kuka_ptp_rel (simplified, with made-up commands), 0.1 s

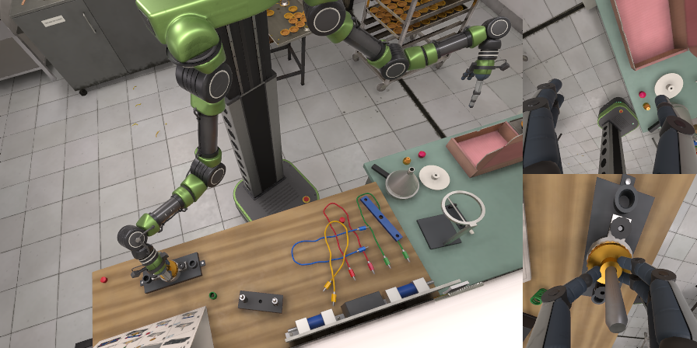R joints 74 13 93 -145 93 -68, 269 -663 931, -6 -1 -100, -100 -1 6, 19, tips 0 -19 144, 12 18 146, -12 16 146. L joints 59 42 69 43 -113 91, 458 701 1069, 4 4 -100, 69 -73 0, 126, tips 0 75 145, 12 -74 147, -12 -74 147. Torso joints 716. Base. Camera 747 -428 2047, -45 22 -87, 58 81 -10

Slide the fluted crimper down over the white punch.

R: GRIP(3.8)
R: SET_thumb({thumb_x 0.0, thumb_y -6.2, thumb_z 3.2})
R: SET_index({index_x 0.0, index_y 5.9, index_z 2.9})
R: SET_middle({middle_x 0.0, middle_y 5.3, middle_z 3.5})
